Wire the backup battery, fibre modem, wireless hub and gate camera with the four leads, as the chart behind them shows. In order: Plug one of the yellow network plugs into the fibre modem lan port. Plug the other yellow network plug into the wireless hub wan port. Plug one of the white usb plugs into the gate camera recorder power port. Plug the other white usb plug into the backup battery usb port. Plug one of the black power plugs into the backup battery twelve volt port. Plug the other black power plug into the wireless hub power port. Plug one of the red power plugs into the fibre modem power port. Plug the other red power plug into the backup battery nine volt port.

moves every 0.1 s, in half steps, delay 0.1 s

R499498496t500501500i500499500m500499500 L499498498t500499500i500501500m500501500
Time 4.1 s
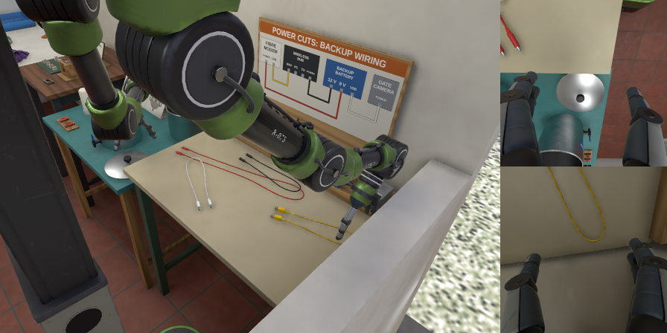C537 R584687432500600500577500564126t500425646i512574647m488574647e535600391 L397687538500600500423500436126t500575645i512426647m488426647e413623464

R507488508501504497500t500509500i500491500m500491500 L515492495507504502500t500491500i500509500m500509500
R517470526504508492500t500512500i500488500m500488500 L540482494516510503500t500488500i500512500m500512500
R534448546506516486500t500511500i500489500m500489500 L574466487528520504500t500489500i500511500m500511500
R547428561509522481500t500510499i500490499m500490499 L600450483539528502500t500489500i500511500m500511500
R557410568512532477500t500511500i500489500m500489500 L614438474544534501500t500489500i500511500m500511500
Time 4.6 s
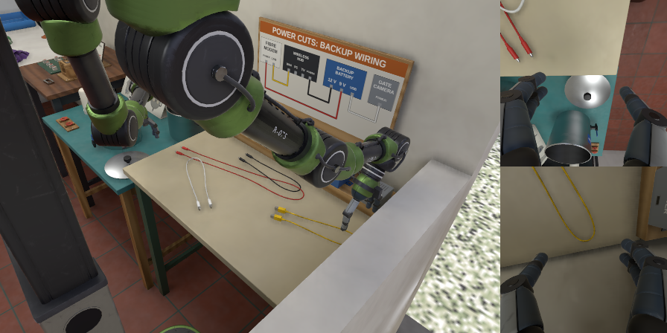C537 R589680439506600502581494558104t500439646i512560647m488560647e537598394 L406683538498599513418506443105t500562646i512440647m488440647e415626454

R564400568515540474500t500511500i500489500m500489500 L618430469545536496500t500489500i500511500m500511500
R567396552517550474500t500512500i500488500m500488500 L617424465543538490500t500489500i500511500m500511500
R569396533517560476500t500511500i500489500m500489500 L614420462542538487500t500489500i500511500m500511500
R566406504517568480500t500511500i500489500m500489500 L609418461541540483500t500489500i500511500m500511500
R563420474515572483500t500511500i500488500m500488500 L607416460540540481500t500489500i500511500m500511500
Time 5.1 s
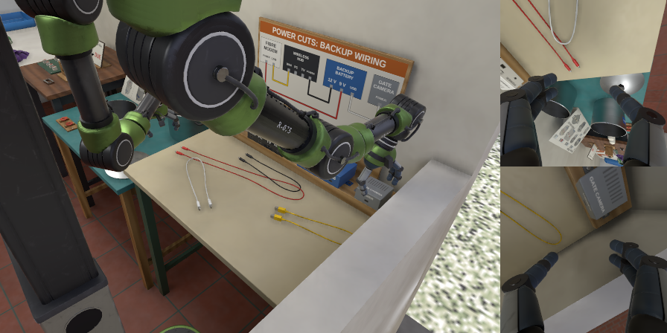C537 R603660449525597506593474525070t500456646i512543647m488543647e539596394 L431668532510591541407524471071t500545646i512456647m488456647e413628433

R555438443515574487500t500512500i500488500m500488500 L606414458537542478500t500489500i500512500m500512500
R549454415514576491500t500512500i500488500m500488500 L604412458534542476500t500488500i500512500m500512500
R537468392513576496500t500512500i500488500m500488500 L602410459534542475500t500488500i500512500m500512500
R527480374512576498500t500513500i500488500m500488500 L601410460534542475500t500487500i500513500m500513500
R515490363511574503500t500506499i500495499m500495499 L601410460533542473500t500498499i500502499m500502499
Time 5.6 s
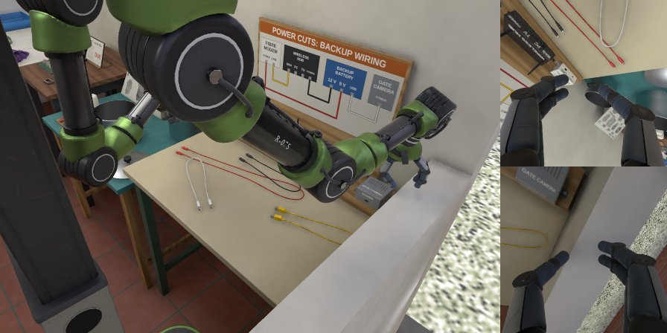C537 R613651433533594499590468471035t500473646i512526647m488526647e538604382 L453650525538574555409541507037t500527646i512473647m488473647e406627421

R503496358510572505500t500520492i500484495m500484495 L598410458531542473500t500486495i500511497m500511497
R493500358508568506500t500504499i500497499m500497499 L598408458531542471500t500495500i500505500m500505500
R484502358507566508500t500517494i500486496m500486496 L596408459531540471500t500487497i500510498m500510498
R474504359507564510500t500494503i500503502m500503502 L596408459530540469500t500476489i500520493m500520493
R467506362508564512500t500508498i500493499m500493499 L595408457530538468500t500495499i500504499m500504499
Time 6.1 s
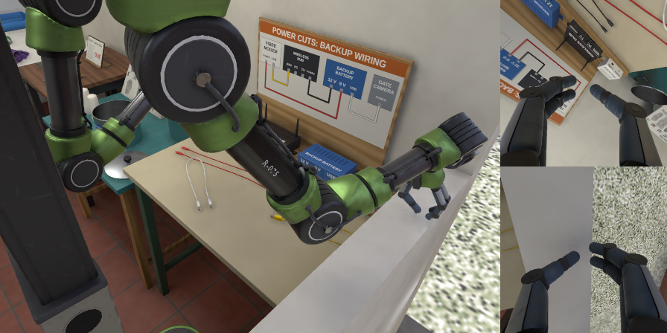C537 R612651401524596490564477427010t500487642i512514645m488514645e531614366 L476629516568550554427552544000t500506639i512490643m488490643e400626417

R456508363508564512500t500491504i500506503m500506503 L595408455530538468500t500509504i500495503m500495503
R449506365506564513500 L593406456531538465500
R442506370507564515500 L590406454531536465500
R434504372507564517500 L588406453530536463500
R429504376509564516500 L577416457527532466500i500499500m500499500
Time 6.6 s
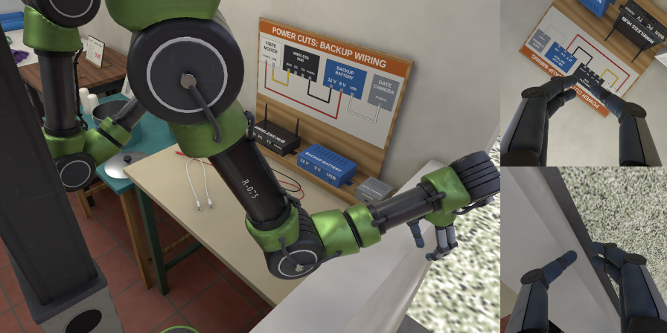C537 R602652376511599488531485406021t500481645i512519647m488519647e520621354 L495611507587524543452554569021t500520645i512482647m488482647e397625418

R422502380510564518500 L560430464520526471500
R415500384512566519500 L538452475512518479500
R410498388513570521500 L519474486
R405496394515572520500 L506488494505504494500
R404494402515572522500
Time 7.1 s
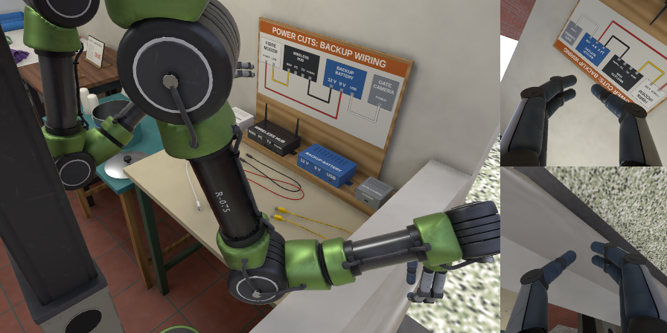C537 R585653352494600496485496401022t500480645i512519647m488519647e505626346 L503601502594508533468553579021t500520646i512481647m488481647e397625419

R413492418515564520500
R430492438512552517500 L498500501
R454494462508534512500
R475496481
hold
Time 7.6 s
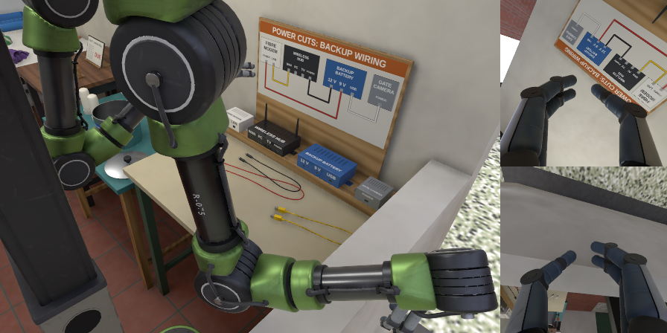C537 R572652340484598509453500412022t500480645i512519647m488519647e496627345 L503601502594507533468552579021t500520646i512481647m488481647e397625420

hold
R497500499
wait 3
R496498499 L496498499
L494498500
R495498497
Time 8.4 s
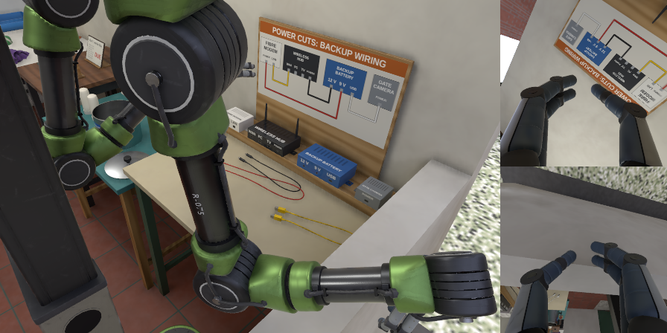C537 R572652340483598509453500412022t500480645i512519647m488519647e496627345 L503601502594507533468552579021t500520646i512481647m488481647e397625419

hold
hold
hold
R498498501
B501503504
B505512515
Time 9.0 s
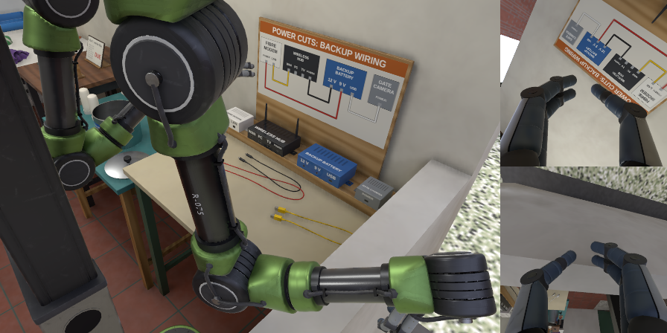C537 R572652341483598509453500412022t500480645i512519647m488519647e496627346 L503601503594507533468552579021t500520646i512481647m488481647e397625420

B509525529
L493502511 B513536541
B515546552
B517553561
B519558567
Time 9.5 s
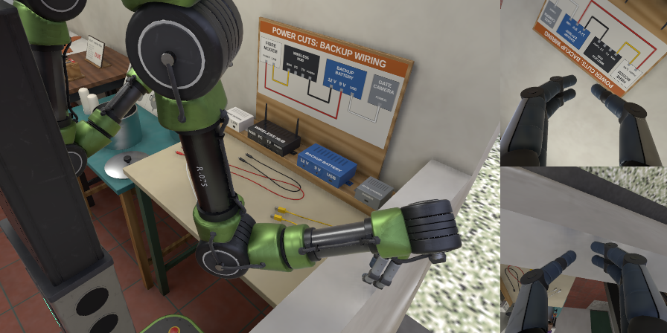C537 R568652378482598506466500406022t500480645i512519647m488519647e491627377 L477601529588508547457552573022t500520646i512481647m488481647e382625433

B519559569
B518558567
B517553563
B515547556
B513539546
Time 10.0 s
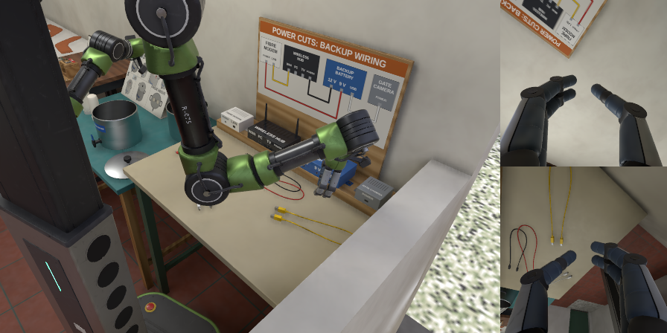C537 R549651442481598501491499400022t500480645i512519647m488519647e476627420 L423601565574507567440552560022t500520646i512481647m488481647e356625447

B510528533
B506516519
hold
hold
hold
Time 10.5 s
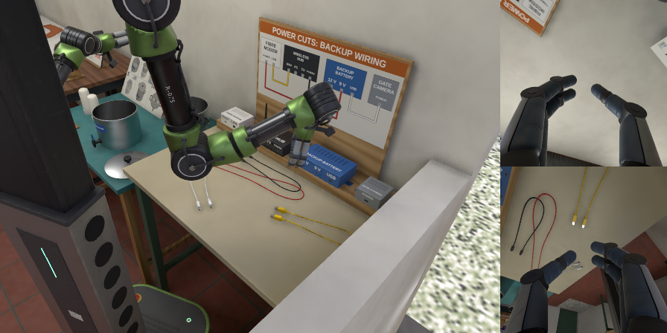C537 R539651462482598499500499400022t500480645i512519647m488519647e470627431 L402601573568507573435553555022t500520646i512481647m488481647e348625450

hold
hold
hold
hold
hold
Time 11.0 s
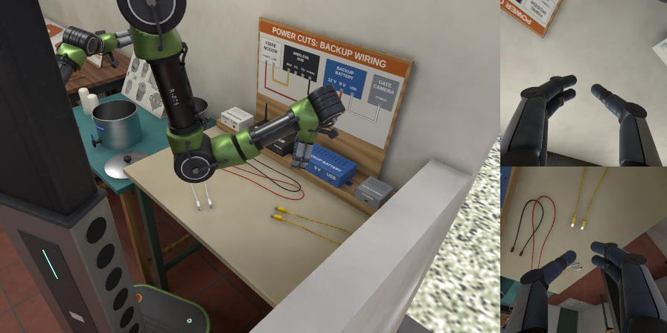C537 R539651462481598500499500400022t500480645i512519647m488519647e470627430 L403601573568507573435552555022t500520646i512481647m488481647e348625450

hold
hold
hold
hold
hold
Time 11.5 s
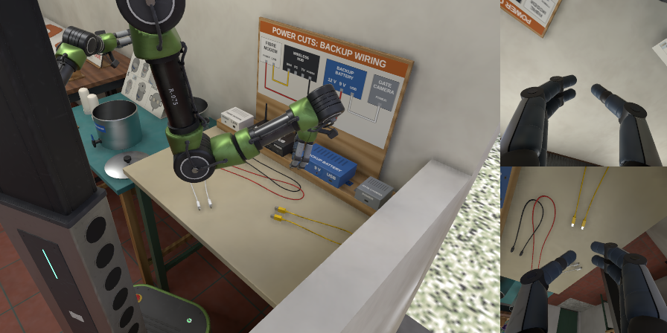C537 R540652461481598500499500400022t500480645i512519647m488519647e470627430 L404601573568507573435552555022t500520646i512481647m488481647e348625450

hold
R497504499 L497504499
R499514498e500516500 L497514497e500516500
R499528498e500530500 L499528496e500530500
R497542499e500544500 L497544497e500544500
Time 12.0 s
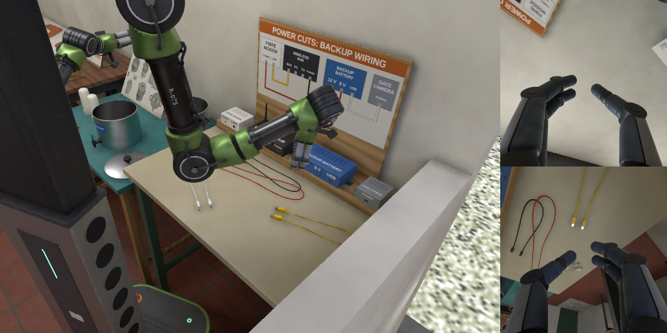C537 R540653461481598500499500400022t500480645i512519647m488519647e470629430 L403603573568507573435552555022t500520646i512481647m488481647e348627450

R497556499e497550499 L497556499e499550496
R497562499e496554499 L497564499e498552494
R497560499e497554499 L497560499e499554496
R497556499e500554500 L497556499e499554498
R497554499e500554500 L497554499e500554500
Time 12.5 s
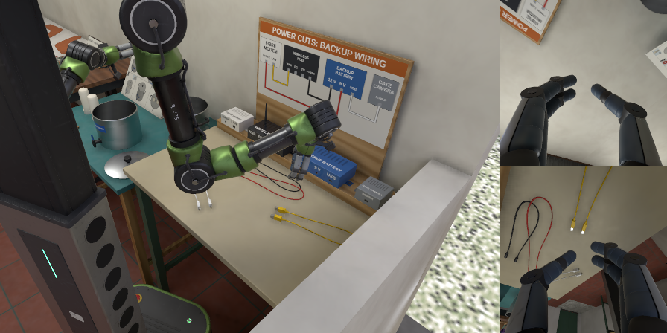C537 R540666461481598500499500400022t500480645i512519647m488519647e470640430 L403615573568507573435552555022t500520646i512481647m488481647e348638449

R499554498e500554500 L497554499e500554500
R499552498e500554500 L499552498e500554500
R499552498e500554500 L499552498e500554500
R497552499e500554500 L497552499e500554500
R497552499e500554500 L497552499e500554500
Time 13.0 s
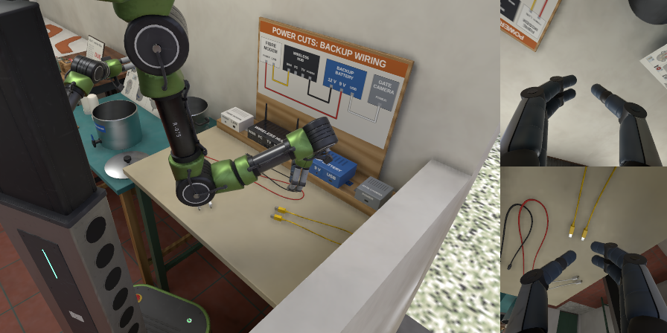C537 R540676461481598500499500400022t500480645i512519647m488519647e470651430 L403625573568507573435552555022t500520646i512481647m488481647e348649449

R497550499e500554500 L497550499e500554500
R497550499e500554500 L497550499e500554500
R497550499e500554500 L497552499e500554500
R499552498e500554500 L497554499e500554500
R499548498e502554499 L499550498e501554502
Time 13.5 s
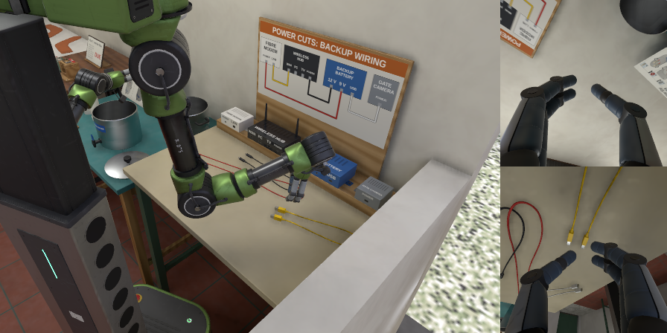C537 R540687461481598500499500400022t500480645i512519647m488519647e470662430 L403636573568507573435552555022t500520646i512481647m488481647e348660449

R499538498e504554501 L499540496e502556506
R497524499e504538501 L499524496e502540506
hold
L497502499
hold
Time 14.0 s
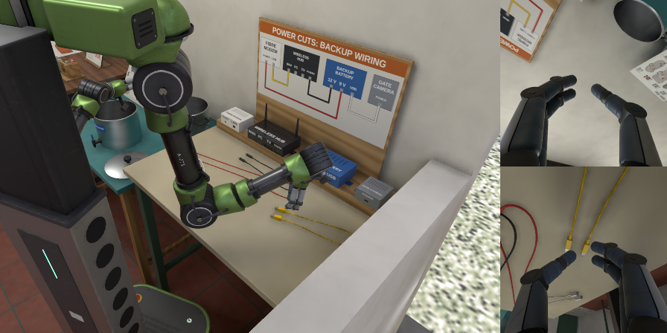C537 R540693461481598500499500400022t500480645i512519647m488519647e470669430 L403642573568507573435552555022t500520646i512481647m488481647e348667450

hold
R499506492504510501500
R502512487511520501500
R502518480512536498500
R501522477511546496500
R500524475508552491500
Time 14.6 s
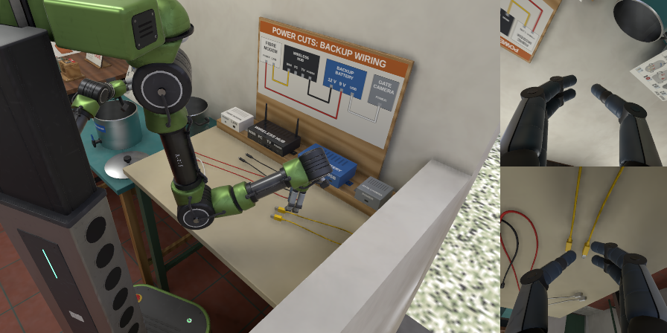C537 R540696459482598508483505402022t500480645i512519647m488519647e466669429 L403643573568507573435552555022t500520646i512481647m488481647e348667450

R503524476505554490500
R502522480502546487500
R503518484500534487500
R501512489499520492500
hold
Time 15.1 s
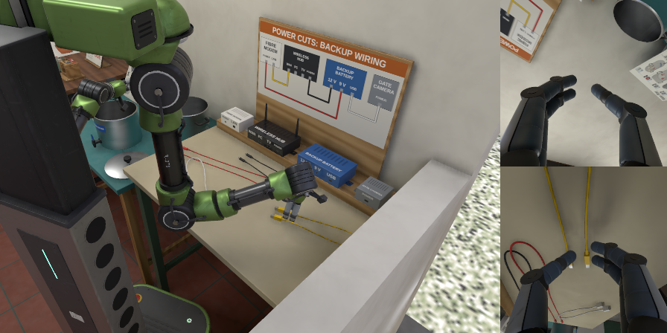C537 R541700456492599514456510411022t500480645i512519647m488519647e454669428 L403643573568507573435552555022t500520646i512481647m488481647e348667450

R499502496499504498500
R499500498
hold
hold
hold
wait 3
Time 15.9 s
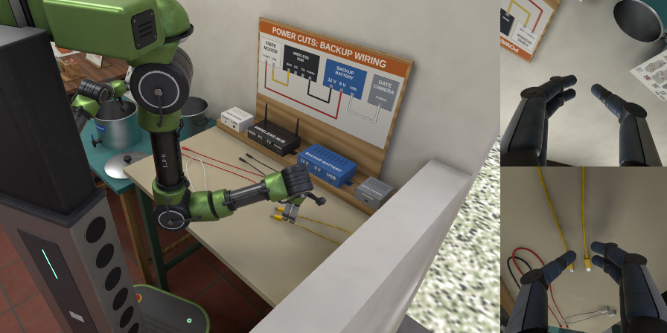C537 R541700455493599514454510412022t500480645i512519647m488519647e454669428 L403643573568507573435552555022t500520646i512481647m488481647e348667450

hold
R487502504500498500500
R474506510500496500500
R465508515500494500500
R461508517500492500500
R461508517500492500500
R463510516500494500500
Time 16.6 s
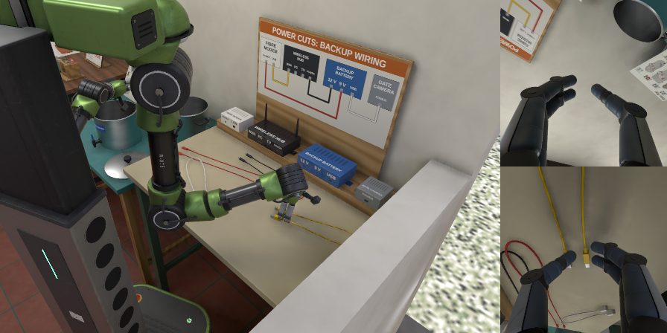C537 R536701458493599514457509410022t500480645i512519647m488519647e448669428 L403643573568507573435552555022t500520646i512481647m488481647e348667450

R475516512500496500500
R485522507
R494526502
R497524499
R497522499
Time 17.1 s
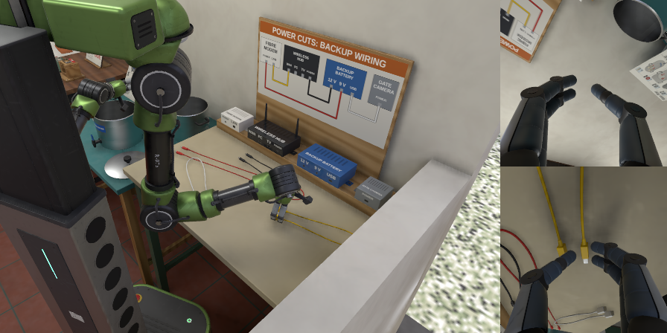C537 R532705460493599513460509409022t500480645i512519647m488519647e445668427 L403643573568507573435552555022t500520646i512481647m488481647e348667450

R499518498
R497514499
R499510498
hold
R500506500
